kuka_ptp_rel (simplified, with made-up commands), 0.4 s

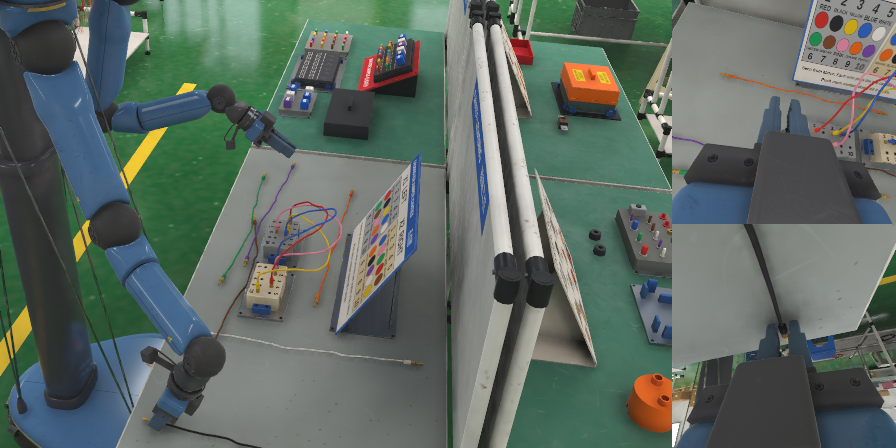R joints 41 29 45 -15 -97 -33, 354 -530 17, -46 6 -88, -13 -99 0, 15. L joints 8 -21 128 8 -53 -10, 481 249 218, 82 0 -58, 0 -100 0, 12. Torso joints 776. Base. Camera 748 -1502 1189, -6 83 -56, 99 11 6

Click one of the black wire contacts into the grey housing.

R: PTP_REL {A1 0.02, A2 0.04, A3 -0.09, A4 0.00, A5 0.05, A6 -0.01}
R: GRIP(0.4)
L: PTP_REL {A1 -0.05, A2 -0.01, A3 0.01, A4 -0.06, A5 0.00, A6 0.06}
